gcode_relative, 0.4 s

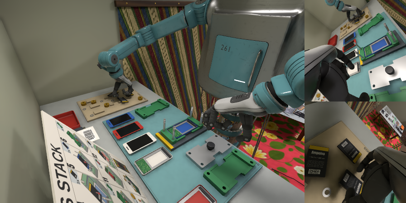R 463 -366 26, 27 2 -96, -96 -4 -27, 26, tips 16 18 106, 16 75 108, 6 44 75. L 415 171 151, 0 0 -100, -33 94 0, 40, tips 15 -9 116, 15 -84 117, 6 -43 74. Base. Camera 752 323 443, -49 -70 -52, -82 57 0

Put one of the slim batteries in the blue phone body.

T1 G91 G1 X3.1 Y0.2 Z-13.4 A-0.1 B0.0 C0.0 S26.5
